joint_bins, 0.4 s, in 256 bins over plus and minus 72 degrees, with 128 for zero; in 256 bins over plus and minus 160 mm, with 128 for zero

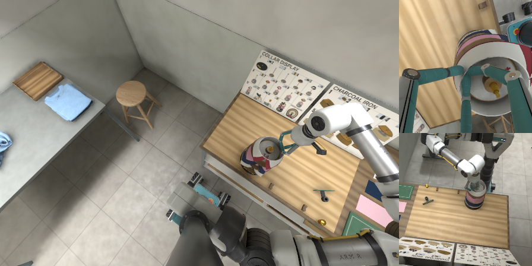R joints 123 48 -107 105 -69 91 105, 464 -161 283, -1 0 -100, -63 78 1, 1, tips 0 -10 199, 5 3 199, -3 3 200. Torso joints 337. Base. Camera 63 24 1037, 29 21 -93, 58 -82 -1

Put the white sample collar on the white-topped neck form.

128 128 125 129 127 125 128 15 128 128 128 128 128 128 128 128 128 128 128 128 128
